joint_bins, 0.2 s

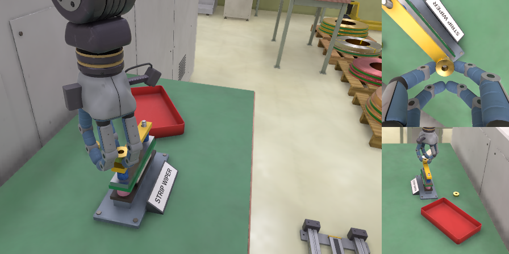R joints 20 21 115 1 44 -161, 757 -165 126, 0 1 -100, -77 64 0, 24, tips 18 -20 146, 18 20 147, -18 8 143, -18 -7 143. Torso joints 340. Base. Camera 578 184 433, 12 -83 -54, -98 -19 6

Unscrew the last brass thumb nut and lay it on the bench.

128 127 128 128 129 115 18 128 127 129 128 129 129 128 129 128 128 127 128 128 128 128 128
